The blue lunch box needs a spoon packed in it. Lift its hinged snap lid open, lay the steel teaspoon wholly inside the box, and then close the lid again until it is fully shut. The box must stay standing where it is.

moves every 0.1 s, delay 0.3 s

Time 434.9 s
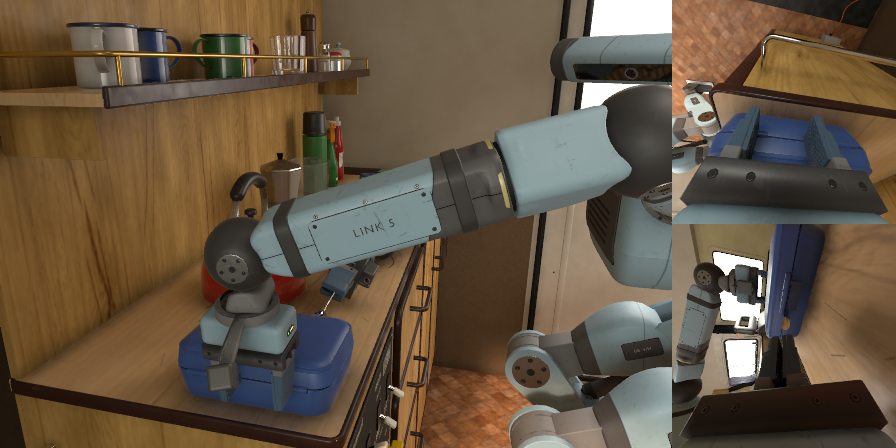C517 R497592445467516407471592526004e576585564 L475598385503599510404500527056e569522372

R504498502497501494500
R505496501496503489500
R506494500495505487500
R507495499494505486500
R507495499494504485500
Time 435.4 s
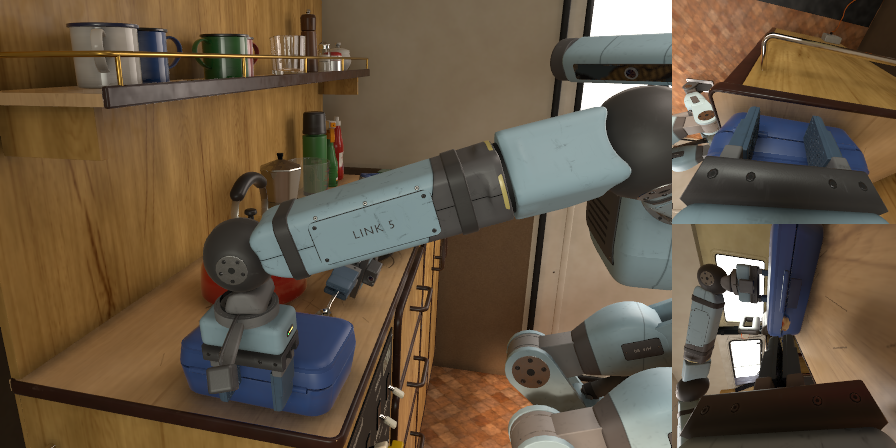C517 R499591445467515407480595523004e575584567 L475598385503599511404500527056e569522372

R506495500495504485500
R504496499496504489500
R503497497497503493500
R501498495498501496500 L500500501
R500499494
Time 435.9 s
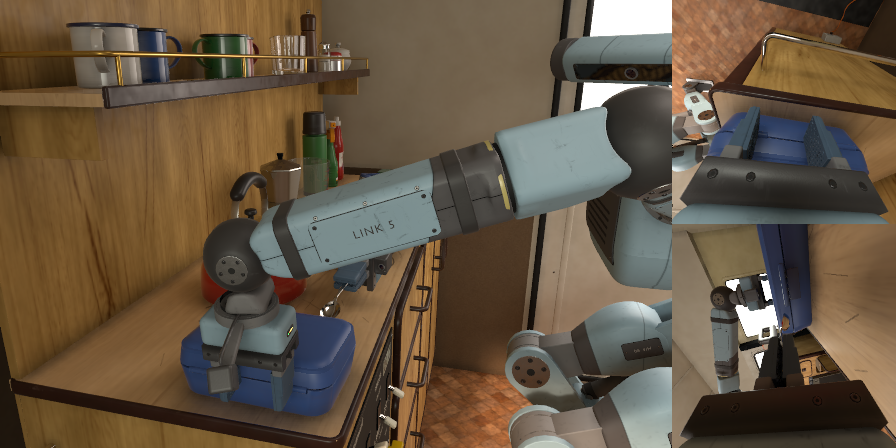C517 R502588445462515409507599514003e572575572 L475598385503599511404500527056e569522372

R499499494
R499499496
hold
hold
R501500498 L501500501
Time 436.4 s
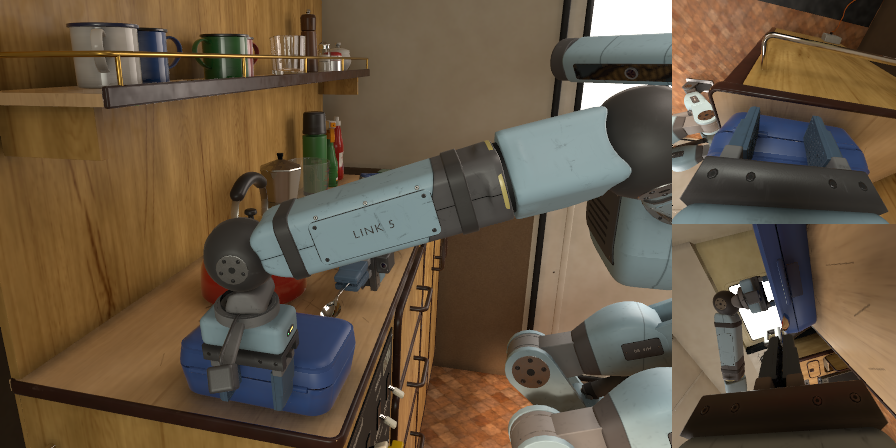C517 R502587443462515409511599512003e572574569 L475598385503599510404500527055e569522372

R501500497 L502500502
R501500496 L503500502
R502500494 L503500503
R502500493499500500500 L503500504501501500500
R502500492 L504500505
R501500492499500501500 L504500505
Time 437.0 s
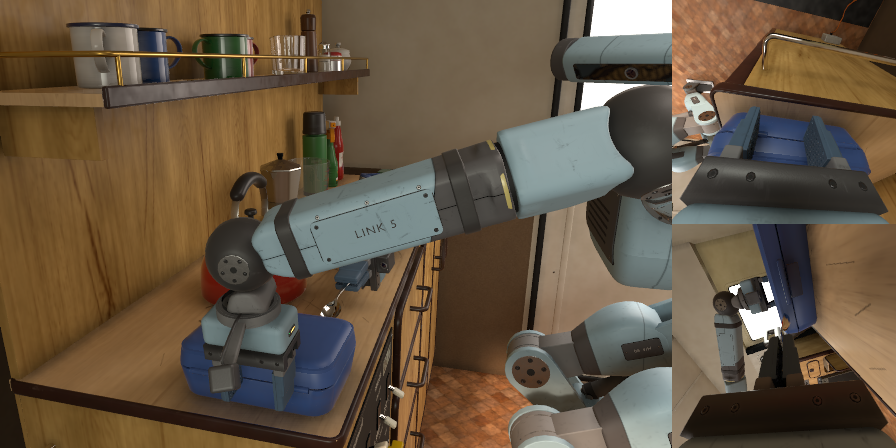C517 R502587442462516409511599512003e572573569 L476598385503599510404500527055e570522372

R501500490 L504500506501500499500
R501500490 L504500507
R501500489499500501500 L505500508
R502501488 L505500508
R502500488 L504500508
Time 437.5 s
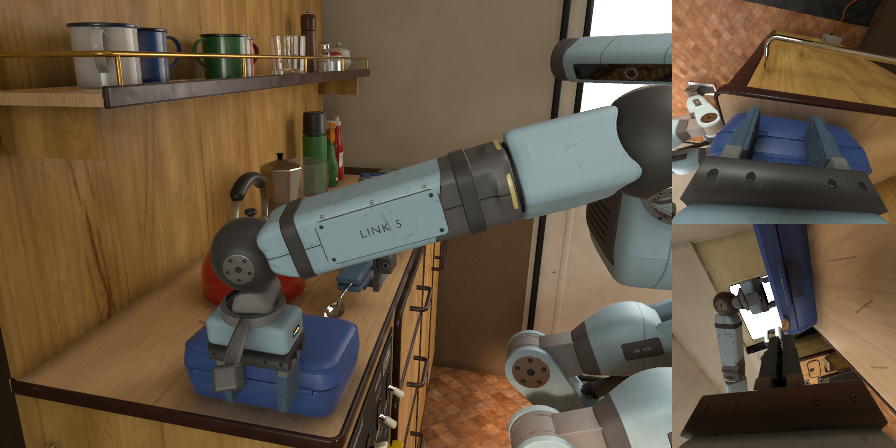C517 R503587442462515409511599512004e572574569 L477598385503600509404500529055e571522371

R502500490499500500500 L503500507502499500500
L503500507
R500501492499500501500 L502500506502499499500
R499501494 L501500504501499499500
hold
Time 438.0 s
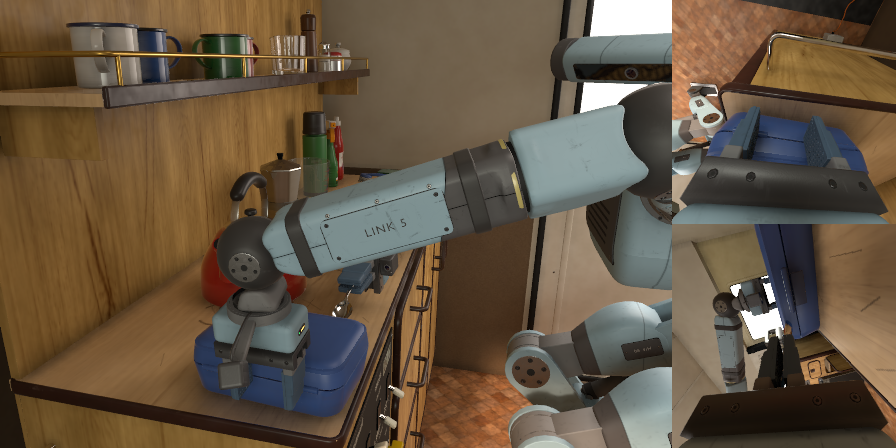C517 R503587440462514409510599511005e573575567 L478598386502600509405499531055e572522370

hold
L501500501
hold
R500499501 L500496500
R502499505 L500491499500499500505
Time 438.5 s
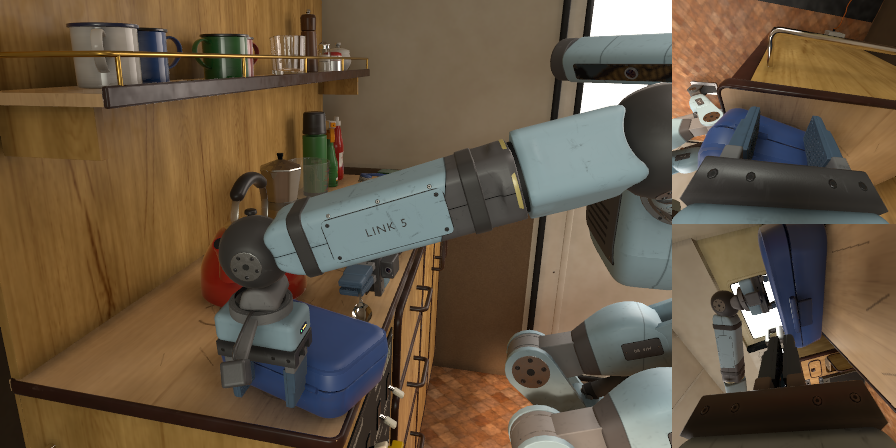C517 R504588438462513408510599510004e574576566 L479598387503599510405500530055e572521370

R503497512500502500500 L500480498
R504495519500504500500 L500470499
R504495521500508500500 L502464504
R502495522500513499500e495429511 L505464511e504493499
R500496524501516499500 L511474523499501500500e509484501
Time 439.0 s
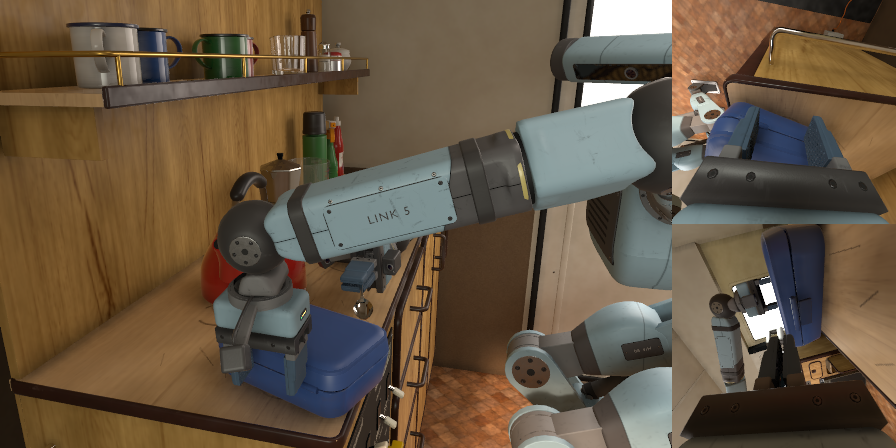C517 R505587443459513410510599510004e571569572 L479589386503599510404500529060e574519370

R498497525502517499500 L518486536498501500500e509480502
R499497520501514500500 L521493544497501501500e509483502
R500498513501510500500e504477496 L522498546e506487503
R500500506 L523500548498500500500e504485506
L524500549497501501500
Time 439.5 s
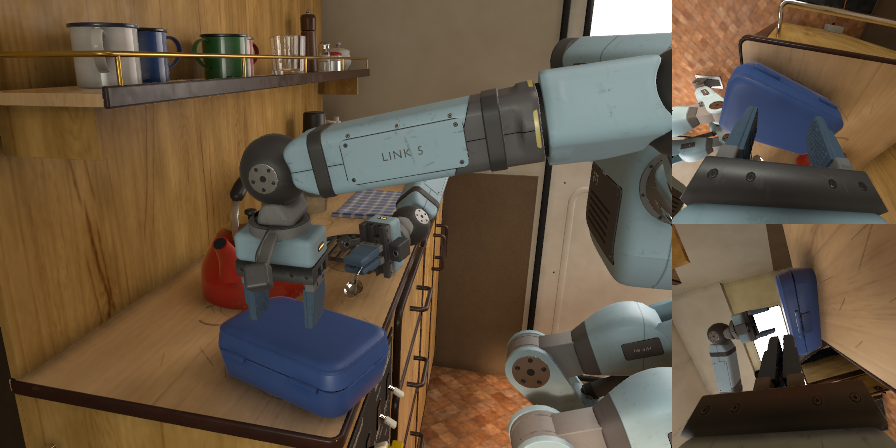C517 R505584456436514424513599507004e572536574 L486577402502600507405500531060e579511370

R500500500500500500500 L523499548497501501500
L522500546498501501500
R500500499 L519505542498501500500
L516510536
L510514526500500500500
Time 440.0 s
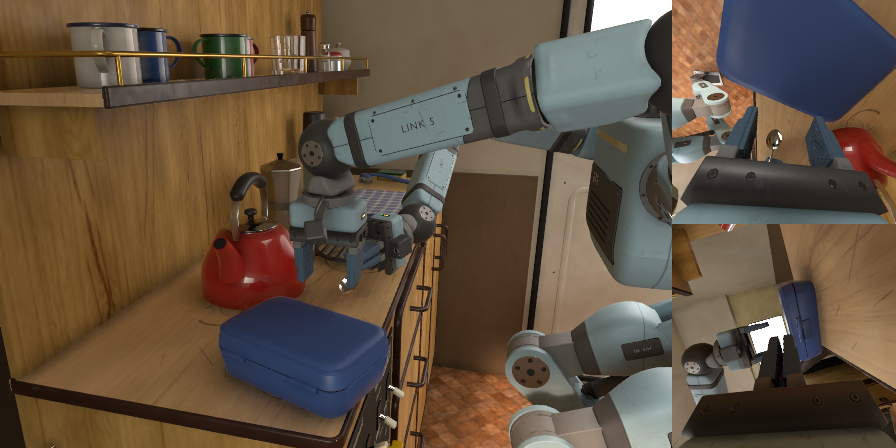C517 R505584458433515427514599508004e572533573 L498577428500600502405499532060e579502375

L505518515e492498510
L502519507
L500517502
L500513500
L500508500
